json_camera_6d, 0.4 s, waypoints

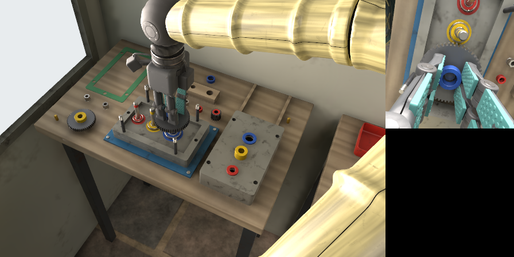R -48 -41 805, -1 63 77, 45 -69 57, 24. Camera 707, 0 -63 -77
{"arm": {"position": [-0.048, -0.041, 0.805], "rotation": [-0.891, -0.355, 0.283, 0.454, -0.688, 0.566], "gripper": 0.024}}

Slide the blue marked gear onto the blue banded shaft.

{"arm": {"position": [-0.048, -0.033, 0.815], "rotation": [-0.891, -0.355, 0.283, 0.454, -0.689, 0.565], "gripper": 0.000}}
